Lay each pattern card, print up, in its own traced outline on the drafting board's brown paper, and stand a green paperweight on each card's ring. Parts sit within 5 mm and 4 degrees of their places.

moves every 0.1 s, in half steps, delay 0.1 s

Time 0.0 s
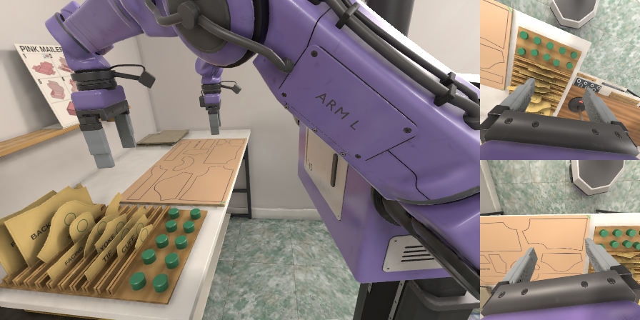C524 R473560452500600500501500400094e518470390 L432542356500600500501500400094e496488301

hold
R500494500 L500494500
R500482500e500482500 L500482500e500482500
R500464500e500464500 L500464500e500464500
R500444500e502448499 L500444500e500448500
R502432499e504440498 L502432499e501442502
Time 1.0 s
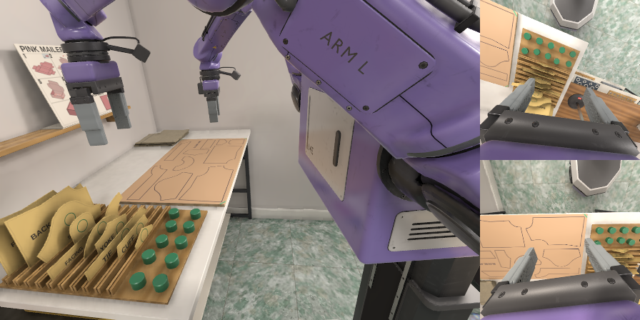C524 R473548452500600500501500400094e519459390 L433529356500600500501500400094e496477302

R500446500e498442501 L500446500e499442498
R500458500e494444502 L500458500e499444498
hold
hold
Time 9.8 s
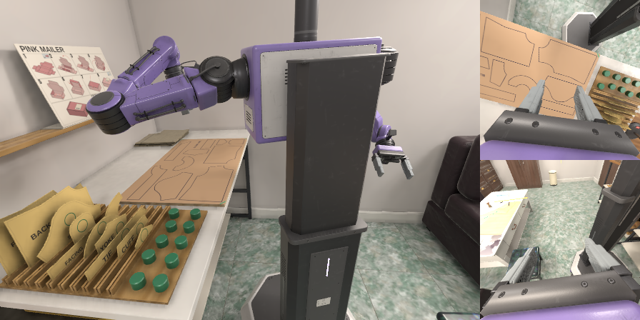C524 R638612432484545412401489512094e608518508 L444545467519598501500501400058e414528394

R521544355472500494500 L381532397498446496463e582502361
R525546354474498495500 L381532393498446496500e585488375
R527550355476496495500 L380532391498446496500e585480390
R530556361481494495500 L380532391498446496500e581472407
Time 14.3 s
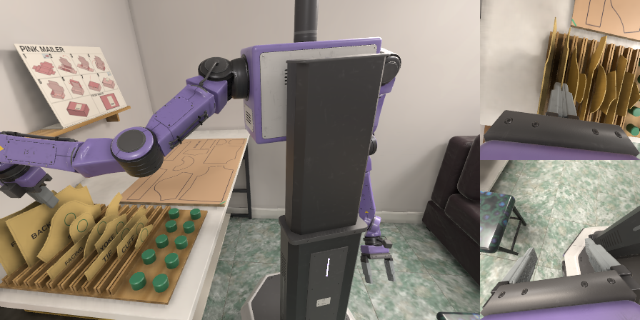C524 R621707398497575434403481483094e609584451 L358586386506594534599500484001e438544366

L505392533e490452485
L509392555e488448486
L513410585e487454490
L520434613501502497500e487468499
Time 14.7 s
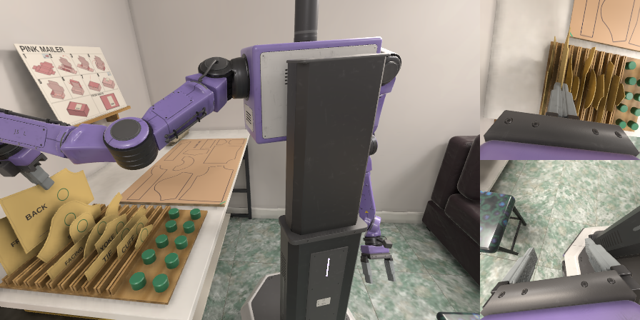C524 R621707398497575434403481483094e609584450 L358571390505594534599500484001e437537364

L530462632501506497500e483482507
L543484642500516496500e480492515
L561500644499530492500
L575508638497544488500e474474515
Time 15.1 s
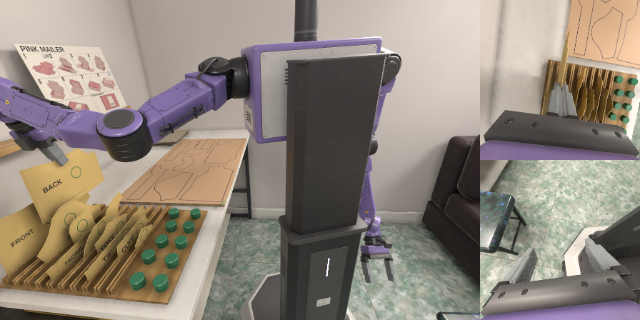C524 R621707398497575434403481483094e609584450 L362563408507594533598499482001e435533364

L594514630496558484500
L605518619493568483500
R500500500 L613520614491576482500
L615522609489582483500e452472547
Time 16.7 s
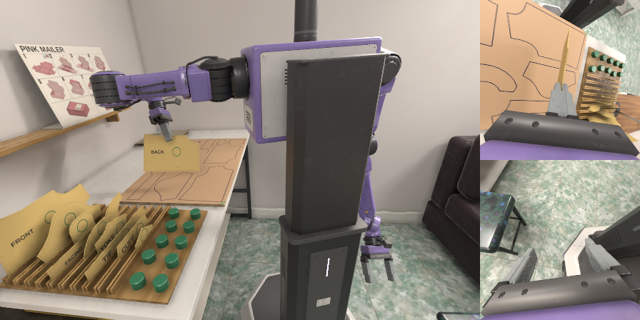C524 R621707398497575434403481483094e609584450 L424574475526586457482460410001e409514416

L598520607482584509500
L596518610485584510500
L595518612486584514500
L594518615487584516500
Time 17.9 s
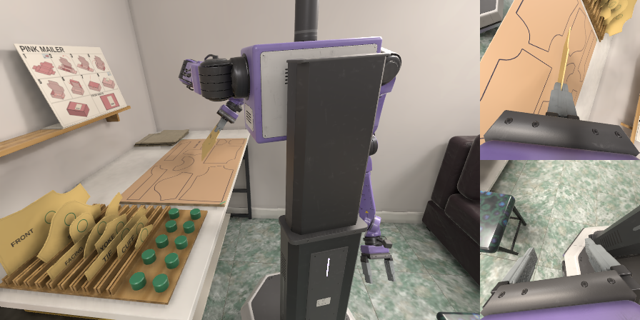C524 R621707398497575434403481483094e609584450 L466584525440570460426433495001e456512484

L536554550503534507500
L518550529
L505534513
hold
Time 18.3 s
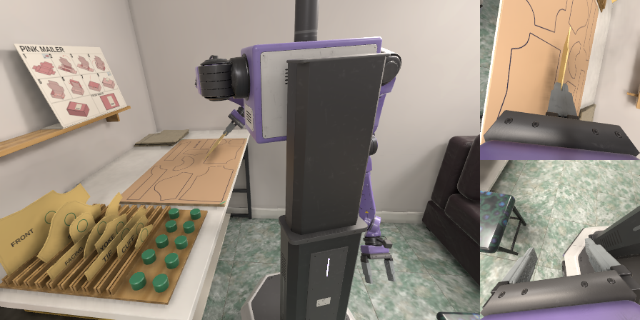C524 R621707398497575434403481483094e609584450 L474592535430566475430430511001e468520487

hold
L498502501
hold
hold
L498504501501500502500
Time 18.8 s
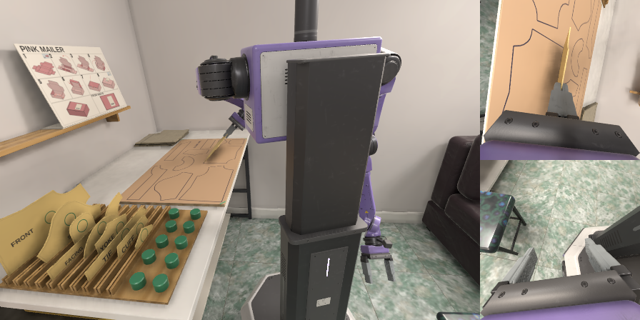C524 R621707398497575434403481483094e609584450 L474594535429567476430430511001e468522487

L496508502501500502533
hold
L498506501
hold
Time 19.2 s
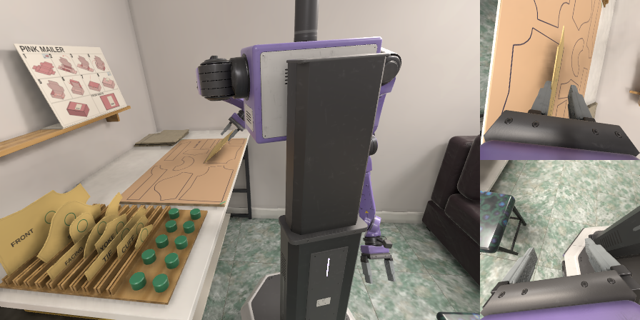C524 R621707398497575434403481483094e609584450 L473595535429566476430429511034e469522487

L502504499
L512514497
L522528495
L530540494e527534498
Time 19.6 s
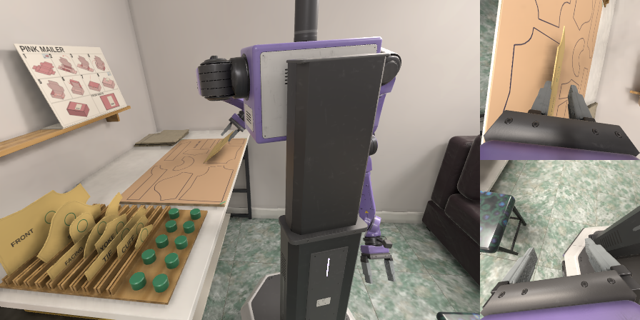C524 R621707398497575434403481483094e609584450 L474596535429566476430429511034e469523487

L533546495
L531548496
L528548495
L524546495
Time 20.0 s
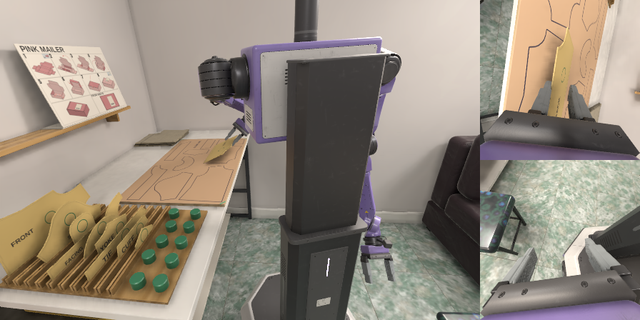C524 R621707398497575434403481483094e609584450 L479603535429566476431429511034e474528486

L520542496
L514538498
L514532498
L528520495
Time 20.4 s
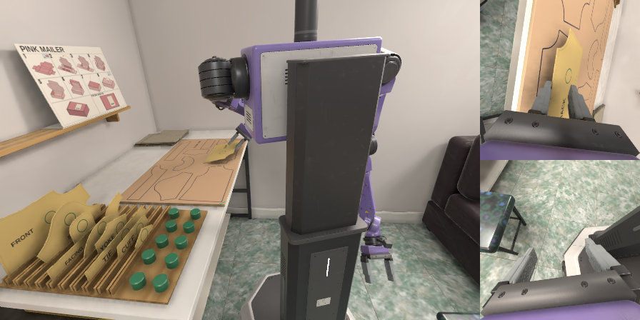C524 R621707398497575434403481483094e609584450 L482610534429566476431429511034e479533486

L543506493
L546486492
L539468495e508484503
L526450496e490468508
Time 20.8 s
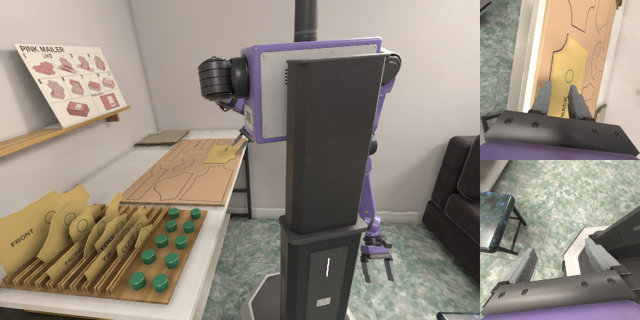C524 R621707398497575434403481483094e609584450 L487610533429566477431429511034e484535485

L516442496e480464510
L506444498
L504456498
L500472500
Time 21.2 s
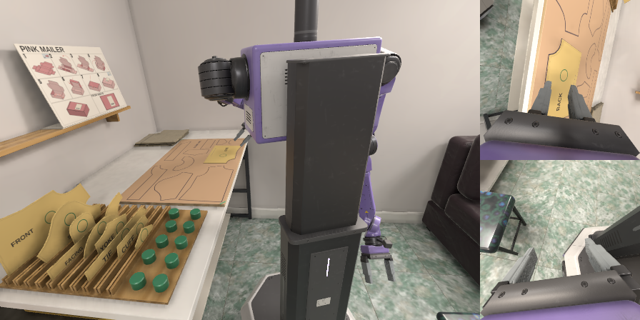C524 R621707398497575434403481483094e609584450 L490602533429566477430429511034e482530487

hold
hold
hold
hold
L484498487501500497493
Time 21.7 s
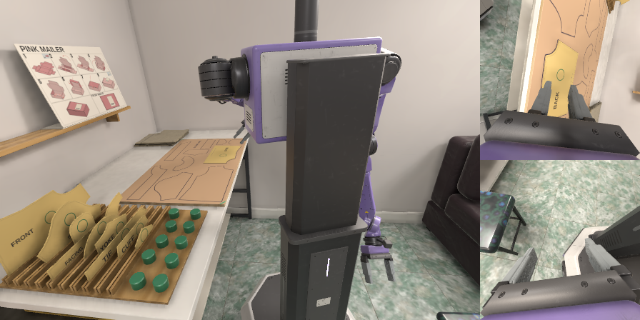C524 R621707398497575434403481483094e609584450 L490600533429566477430429511034e481527487

L467494472500502496500
L439490451501502491500e386462490
L418484432501504487500e355456479
L401482415502504484500e339454464
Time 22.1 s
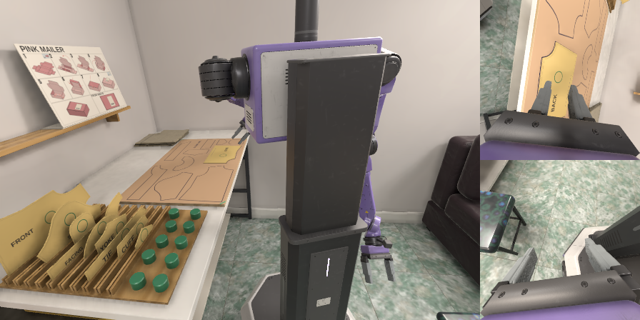C524 R621707398497575434403481483094e609584450 L487599530430567478429430511034e474524487

L393480405502504484500e336456446
L388478401502502484500e336462426
L388478399501502482500e342470409
L387478397501502482500e350476392
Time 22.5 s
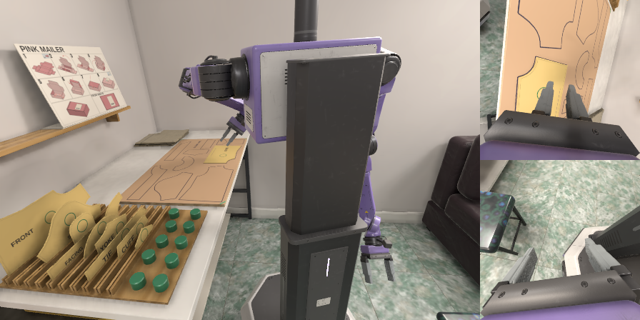C524 R621707398497575434403481483094e609584450 L471597517435573481424436512027e449518480

L389478396501504482500e362482377
L389480396502504484500e373488362
L391478395502504484500e384494346
L391478395502502484500e398500330
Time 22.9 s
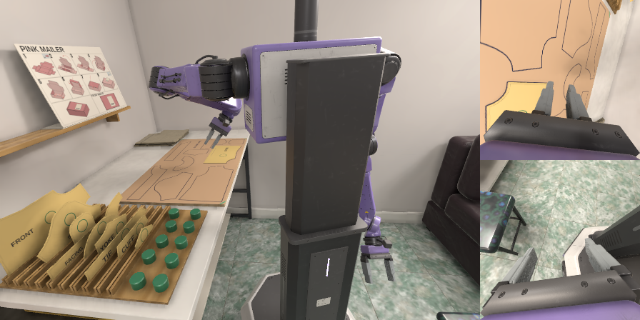C524 R621707398497575434403481483094e609584450 L454593502442580483419443513027e427515463

L392478395502502484500
L392480393502502484500
L392478393502504484500
L394478392502504484500
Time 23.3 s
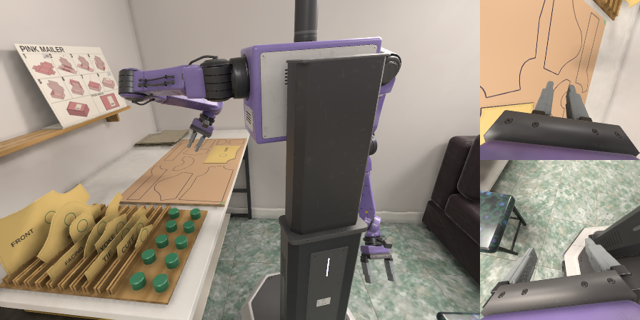C524 R621707398497575434403481483094e609584450 L438590486449585486414451513027e412515437

L394478392502504484500
L395478391504502483500
L395480391504502483500e549518297
L397480391504502483500
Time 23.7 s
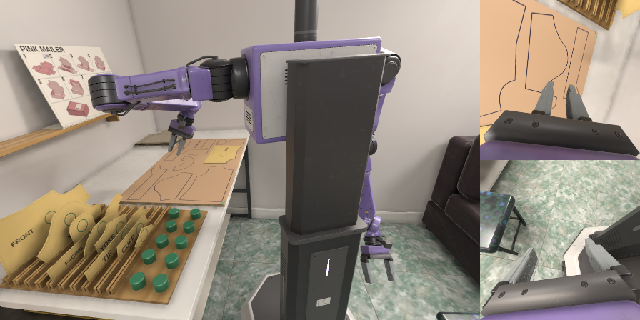C524 R621707398497575434403481483094e609584450 L421587470457589488410459515027e410517404

L398480388503502486500
L398478388503502486500
L400478387503502486493
L400478387504502483500
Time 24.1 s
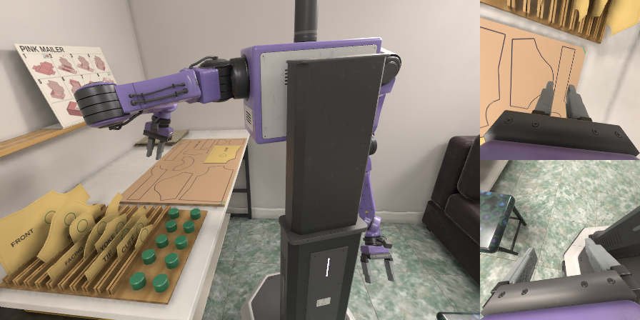C524 R621707398497575434403481483094e609584451 L406584454465593491407467515027e421520376

L402478387504502483500e584532419
L402478387504502483500e572532438
L403478384504502483500e561530454
L405478383504502483500e546522469
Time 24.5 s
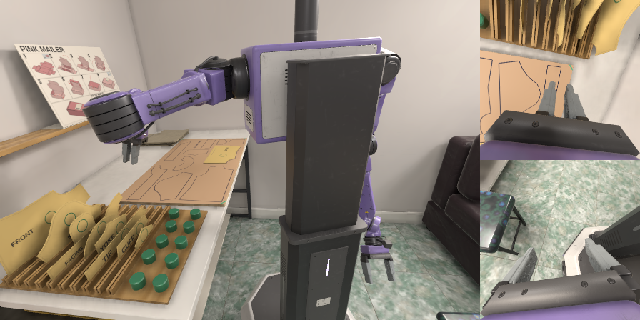C524 R621707398497575434403481483094e609584450 L391580437473596493404475515020e434524362

L407478382504502483500e532514478
L407478382504502483500e519510488
L409478382504502483500e507510497
L411478381505500485500
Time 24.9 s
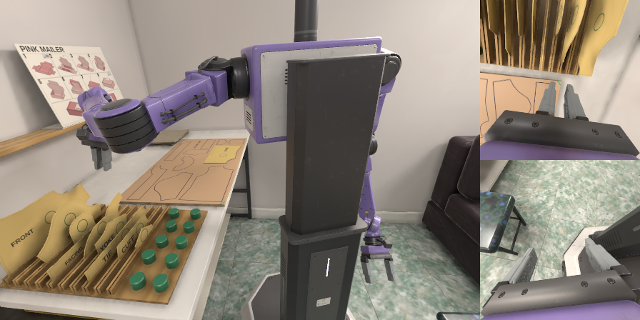C524 R621707398497575434403481483094e609584450 L376577419483598495403483516020e440527358

L411478381505500485500
L413480382505500485500
L417482385503500486500e465492525
L422490393503500486500e461494531
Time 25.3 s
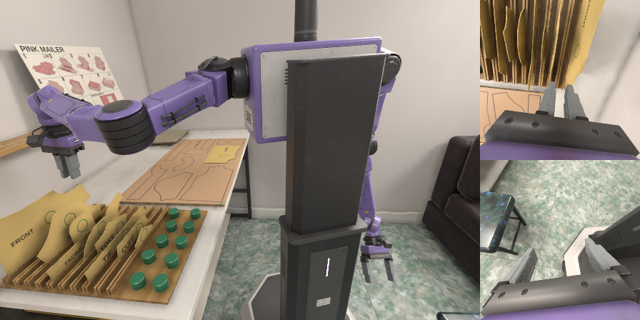C524 R621707398497575434403481483094e609584450 L363574401491600498402492516020e439527359

L431500405502500488500e458496534
L448514430501500491500e463500532
L467522457e477506522
L483520479499500498500
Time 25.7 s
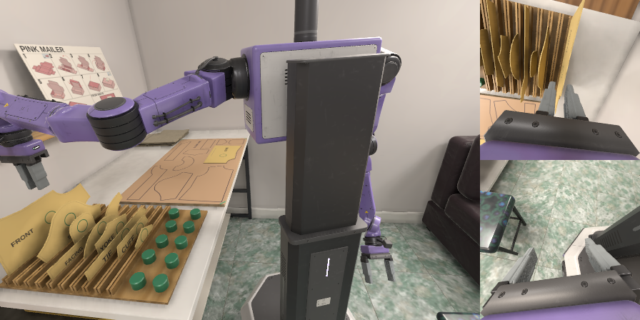C524 R621707398497575434403481483094e609584450 L352573386499600501401499516020e433526364

hold
hold
hold
hold
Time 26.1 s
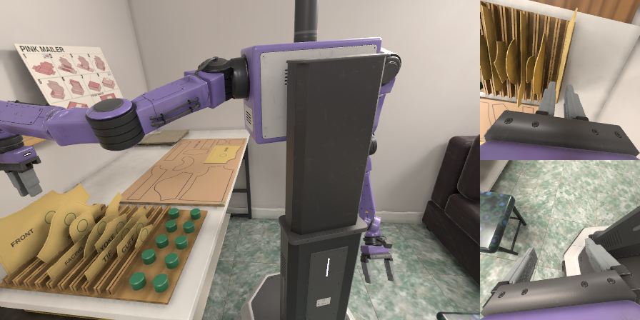C524 R621707398497575434403481483094e609584451 L349576383500600501401500516020e431527365

L500524500
L501546502
L501562502
L501562502
L500544500e502522506
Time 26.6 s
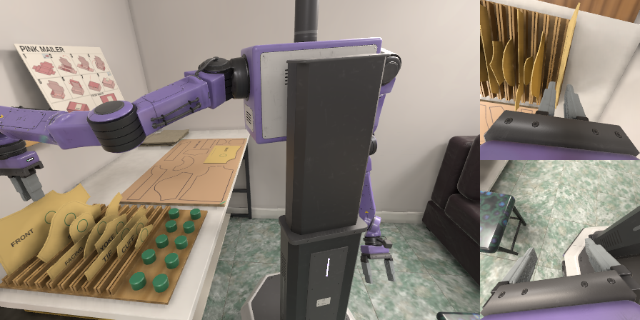C524 R621707398497575434403481483094e609584451 L349581384500600500401500516020e431529366

hold
hold
L500502500500500500480
hold
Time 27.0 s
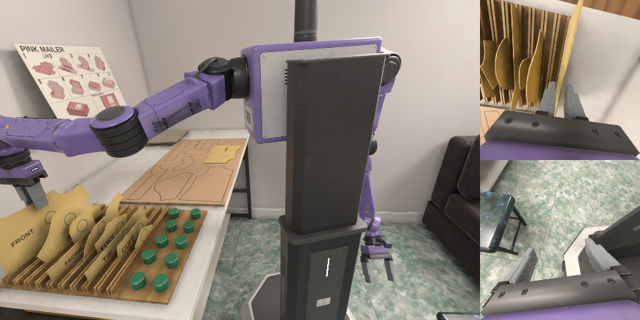C524 R621707398497575434403481483094e609584450 L349586384500600500401500516020e432532366

hold
hold
L500498500
L500482500
L500460500
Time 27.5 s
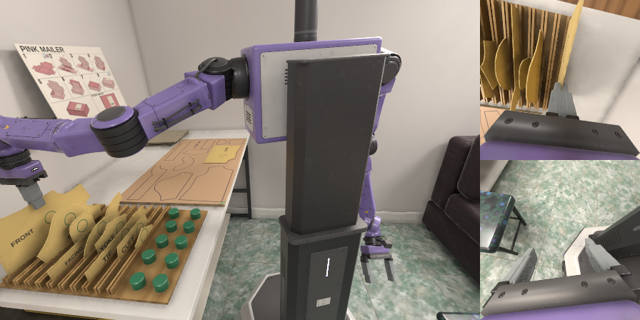C524 R621707398497575434403481483094e609584450 L349586384500600500401500516001e432532366

L501430502
L503406503e497464493
L506388504e495458493
L509380505499500498500
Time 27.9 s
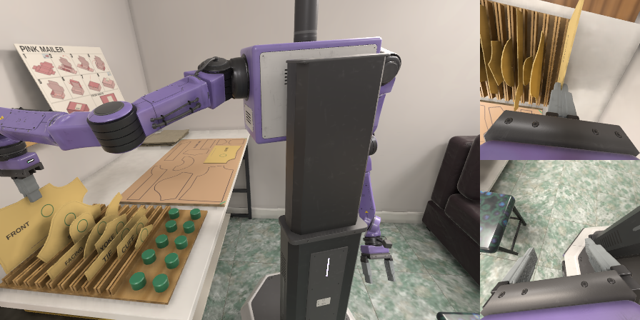C524 R621707398497575434403481483094e609584450 L349578384500600500401500516001e431528365

L515376511
L524376516498500494500
L542382528498500490500
L562396542498500486500
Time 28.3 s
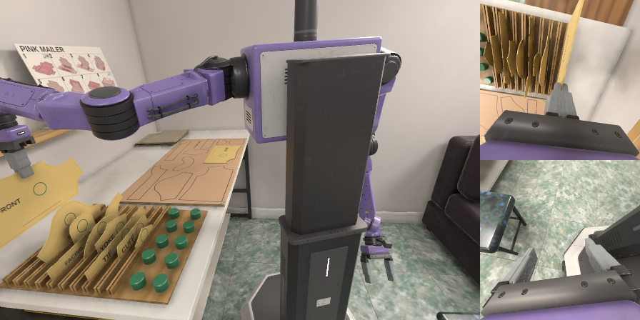C524 R621707398497575434403481483094e609584450 L351560385501600500401501516001e431520364

L587434560497500482500
L605474574497500477500e528448478
L618512584496500474500e527464481
L626536587497500471500
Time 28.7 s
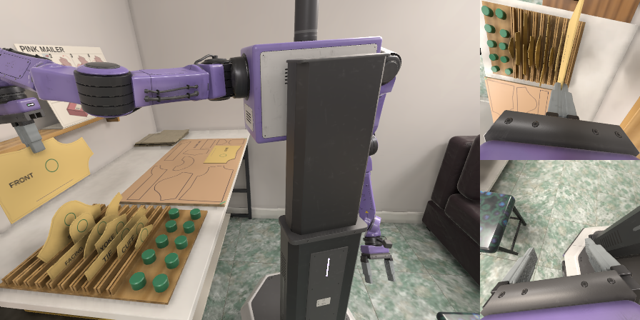C524 R621707398497575434403481483094e609584450 L362548392508600498402508516001e434509361

L629548588497500471500
L631552589497500471500
L633554588497500471500
L634554590497500471500e497490503
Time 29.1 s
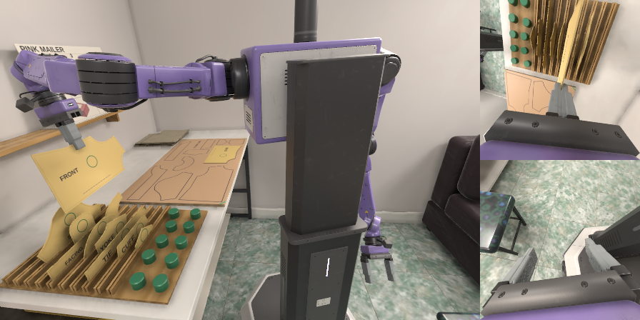C524 R621707398497575434403481483094e609584451 L380553406521598496404522516001e437505359

L632554591496500469500e489498509
L632554591496498469500
L630554592497498471500
L632552591497498471500
